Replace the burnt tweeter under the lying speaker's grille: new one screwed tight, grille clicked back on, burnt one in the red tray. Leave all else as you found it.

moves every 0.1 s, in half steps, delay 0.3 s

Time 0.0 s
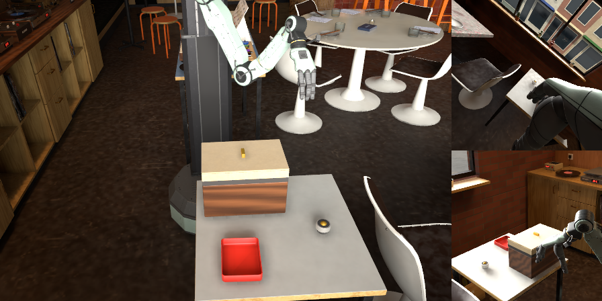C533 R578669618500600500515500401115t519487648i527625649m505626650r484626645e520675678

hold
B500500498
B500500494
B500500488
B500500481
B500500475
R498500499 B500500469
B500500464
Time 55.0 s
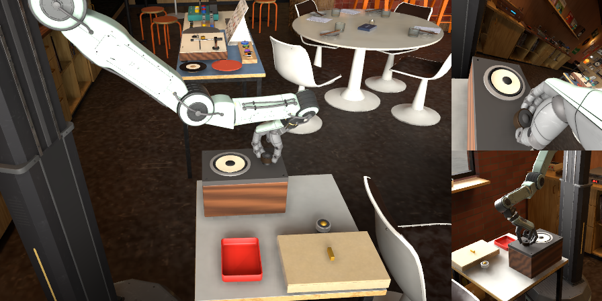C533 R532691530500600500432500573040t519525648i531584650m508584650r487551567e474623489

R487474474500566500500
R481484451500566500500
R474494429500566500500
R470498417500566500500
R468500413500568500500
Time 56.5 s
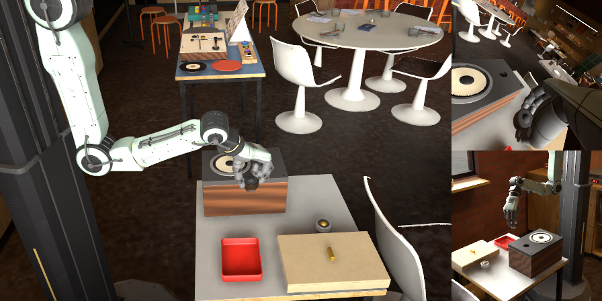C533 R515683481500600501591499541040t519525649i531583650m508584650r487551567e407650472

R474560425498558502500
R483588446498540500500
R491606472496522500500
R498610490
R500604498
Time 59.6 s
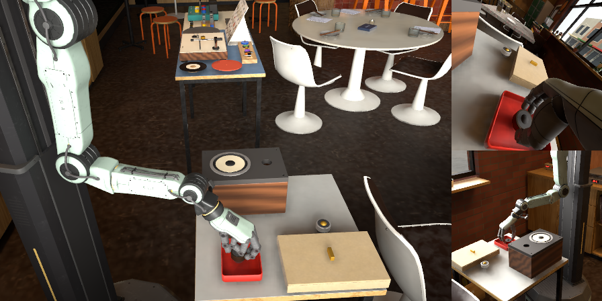C533 R506727454500600500596500471044t519522649i531585650m509585650r487551567e391658475

R591468536500478502500t500491500i500511500m500511500r500499506
R601486539500474500500t500490500i500511500m500511500r500499507
R603494539500474500500t500491500i500510500m500510500r500499506
R603498539502474500500r500499505
R601500539502474498500
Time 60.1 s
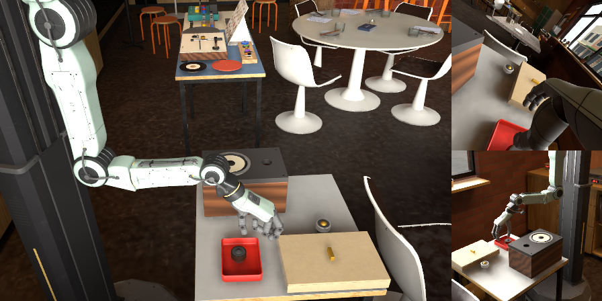C533 R523714461500600500599500484065t519514649i531597650m509597650r487550573e404660472

R603500541502474498500
R603500541500474498500r500500501
R601498539500474498500
R597500537502476498500
R589504534502478498500
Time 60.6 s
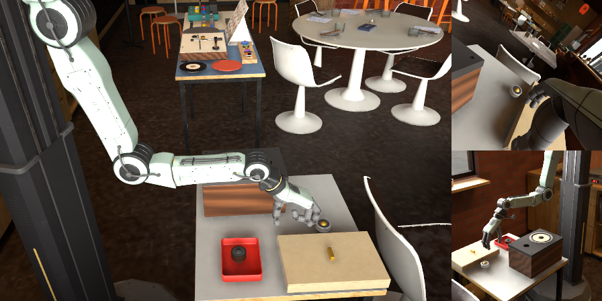C533 R551714472499600500600501509080t519506649i531605650m509605650r487548579e433656470

R577508528500482498500
R557514520500488498500
R532522513500494498500
R514522506
hold
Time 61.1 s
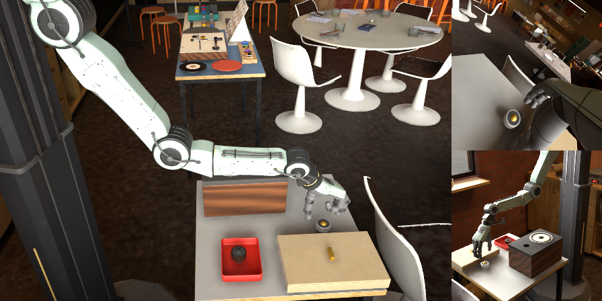C533 R575715481499600500596501529080t519506649i531605650m509606650r487548580e461644470

hold
hold
R498504500t501499500
R494516504t501503500i500496500m500496500
R490530508t500504500i500495500m500495500
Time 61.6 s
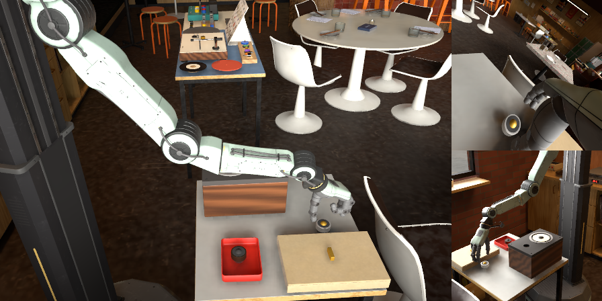C533 R578718482500600500595500531080t519506649i531605650m509606650r487548580e467640471

R490542506t500504500i500495500m500495500
R496544504t500504500i500495500m500495500
R498540502t500504500i500495500m500495500
R500530500t500504500i500495500m500494500
R500516500t500504500i500495500m500494500
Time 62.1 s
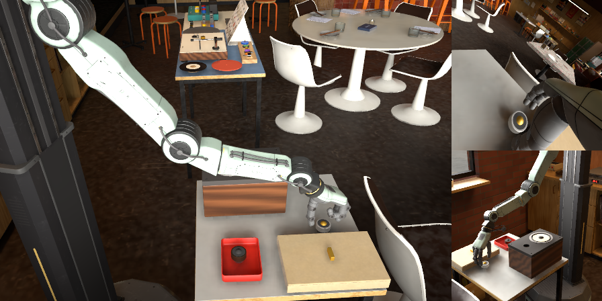C533 R576725484500600500595500531072t519509649i531600650m509600650r487548580e468640471

R500504500t500504500i500495500m500494500
Rt500504500i500495500m500494500
Rt500504500i500495500m500494500
Rt500504500i500495500m500494500
Rt500505500i500495500m500494500
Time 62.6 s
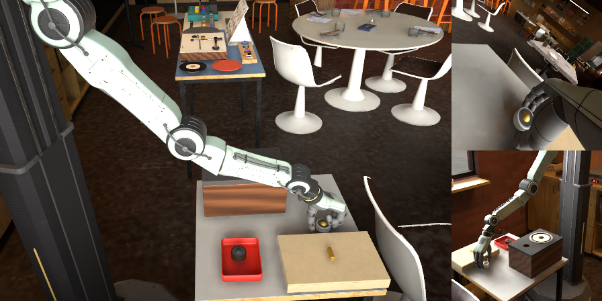C533 R576731484500600500595500531057t520515649i531592650m509591650r487548580e471637471

Rt500505500i500495500m500499500
Rt500505500i500495500
Rt500501500i500494500
Rt500507499i499497499m499495498r500500499
Rt501515497i499494498m499491497r500500496
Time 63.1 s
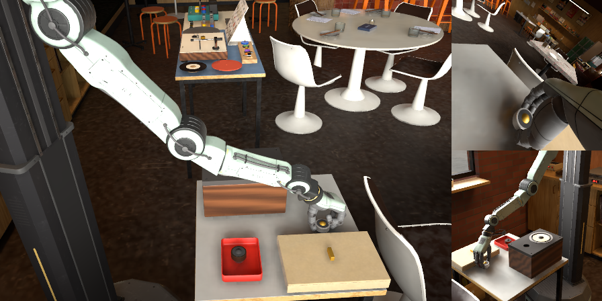C533 R576731484500600500595500531044t520522649i531585650m509585650r487548580e471637471

Rt502521496i499492498m499489497
Ri499491498r500500496
Rt501517497r500500497
Rt501514498i499493499m500493499r500500497
Rr500500497
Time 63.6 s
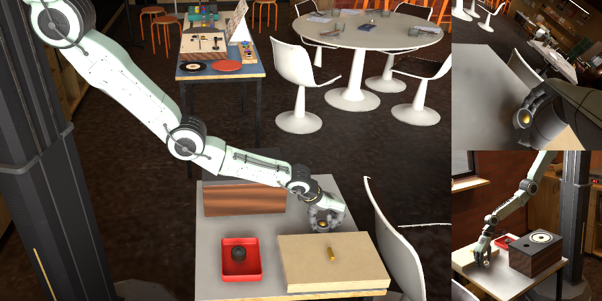C533 R576731484500600500595500531040t520524649i531583650m508582649r487549576e471637471

Rr500501497
R500490500i499493498r500501497e500490498
R500474500e500472498
R500460500t501515497i499492498m500493497r500501497e500460498
R498456500i499493498e500458498
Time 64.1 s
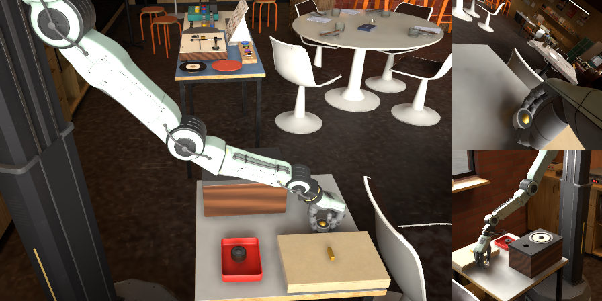C533 R576731484500600500595500531040t520523649i531583650m508582650r487549571e471637471

R498464500t501517497i499492498r500501498e500462498
R500480500t501519496i499491498m500491497r500502499e502478498
Rt501520496i499490498
hold
hold
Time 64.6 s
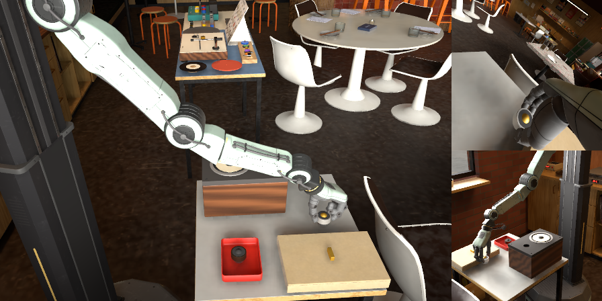C533 R576721484500600500595500530040t520523649i531583650m508582650r487551568e471628471

hold
R500482500502494500500
R500462500502488500500
R500436498500480500500
R498416498500472500500
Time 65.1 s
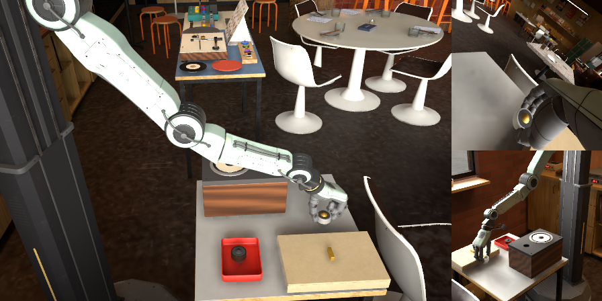C533 R576721484500600500595500531040t520524649i531583650m508582650r487552567e471628471

R500398500500466500500
R498392502500460500500
R486398514500452502500
R473414529500442502500
R457446545500436502500
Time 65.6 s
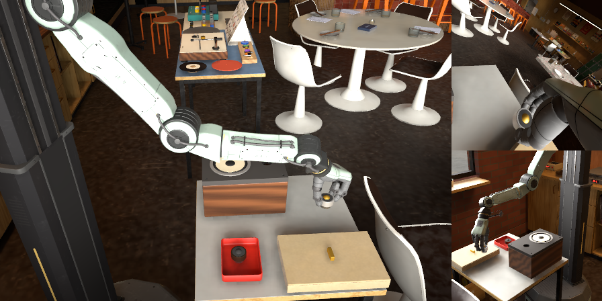C533 R576700484501600500585499553040t520524649i531583650m508582650r487552567e468630469

R444478560502434502500
R436494568502432502500
R434498568500432502500
R434500568500432502500
R434500568500432502500
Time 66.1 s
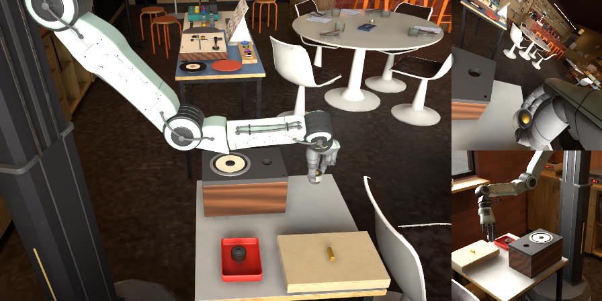C533 R565684495501600500543499590040t520524649i531583650m508582650r487552567e470628469

R434498570500432502500
R434498570500432504500
R434500568500432504500
R436500568500432502500
R442504560500436502500
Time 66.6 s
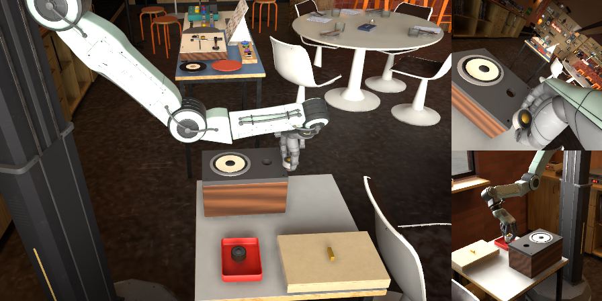C533 R548684513501600500481501598040t520524649i531583650m508582650r487552567e472627476

R451508549500442502500
R471512529500456502500
R488512512500470502500
R496508502500484502500
R500502500
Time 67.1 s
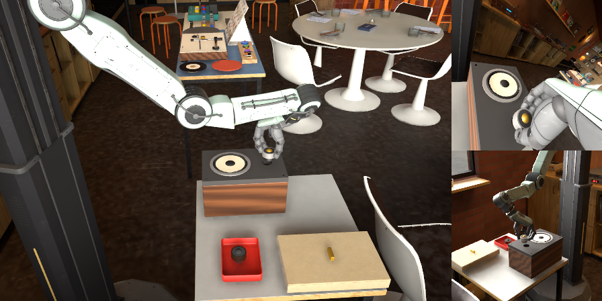C533 R533686529501600500430501571040t520524649i531583650m508582650r487552567e474623488

hold
hold
R498506504
R498514506500502500500
R500518506
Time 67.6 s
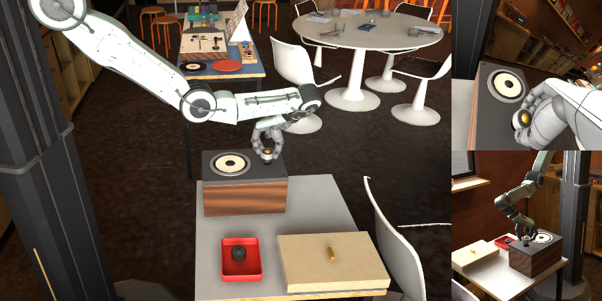C533 R532687529500600500423500563040t520524649i531583650m508582650r487552567e477620491

R500516504
R500514502
R500512500
R500514498500502500500
R500512500
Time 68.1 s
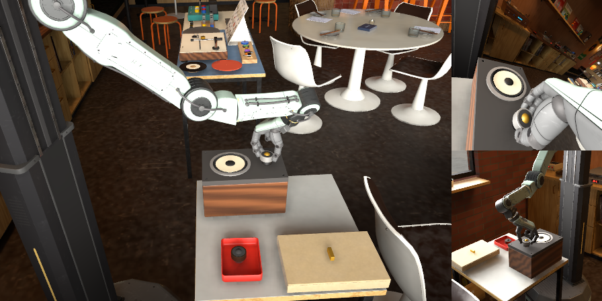C533 R532691530500600500423500564040t520524649i531583650m508582650r487552567e477619492

R500506500
hold
hold
R498502500500514500500
R498502500500530500500
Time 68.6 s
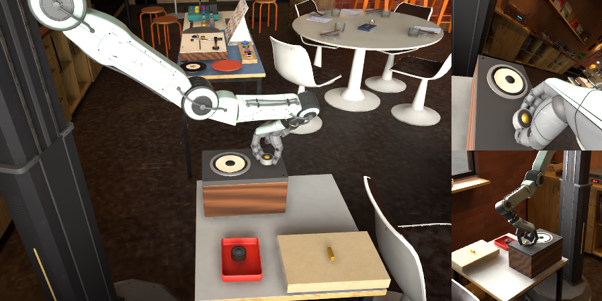C533 R532694530500600500424500565039t519524649i531583650m508582650r487552567e478618492

R500502498500548500500
R498502498500560500500
R498502498500566500500
R498502498500568500500
R498502498500568500500
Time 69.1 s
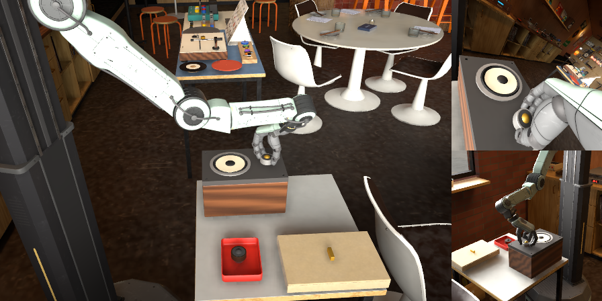C533 R532694530500600500444500583039t519524649i531583650m508582650r487552567e473624488

R496502498500568498500
R496502498500570498500
R496502498500570500500
R496502498500568500500
R496502498500566500500
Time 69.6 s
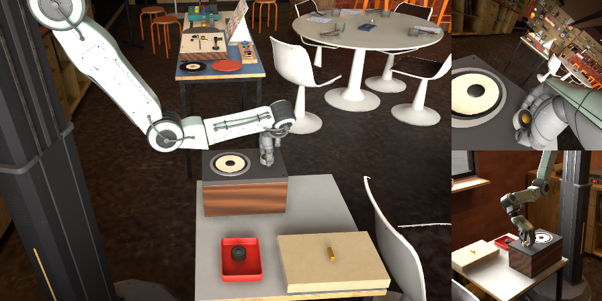C533 R532694530500600500504500600039t518524649i531583650m508582650r487552567e454638482

R494502498500566500500
R494502498500566500500t504520496m500489496
R494502500500564500500
R494502500500560500500
R494502500500558500500
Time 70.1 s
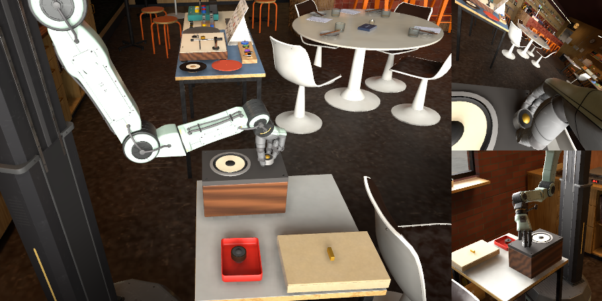C533 R533694530500600500562500578039t518524648i531583650m508582650r487552567e437645480

R494502500500560500500
R494502500500560500500
R494502500498558500500
R494502502498560502500
R494502502500562502500
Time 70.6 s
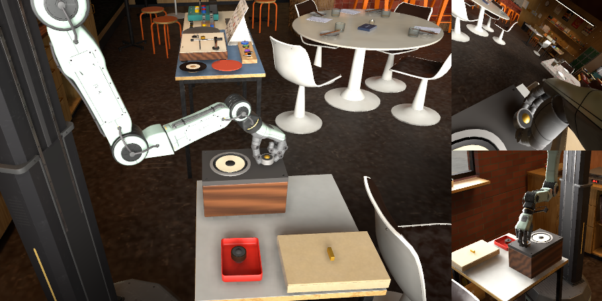C533 R533694530500600501595499532039t519524648i531583650m508582650r487552567e427647480

R494502502500564500500t504519496i498489497
R496502502500566500500
R496502502500568502500
R496500504500568502500
R496500504498568502500
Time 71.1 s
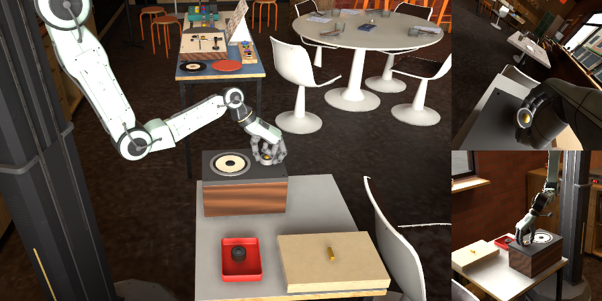C533 R532694529501600501597499475039t519524648i531583650m508582650r487552567e429647485

R498500504498568502500
R498500504500568502500
R498500504500568500500
R498500504500568500500
R500500502500568502500
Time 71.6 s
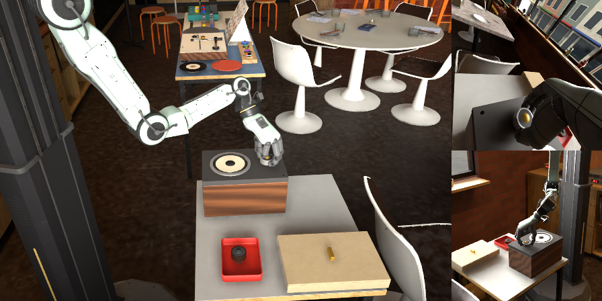C533 R532694529500600500563500422039t520524648i531583650m508582649r487552567e440641497

R500500502500568502500
R500500502500566502500
R502500502500564502500
R502500502500554500500
R502500500502538500500
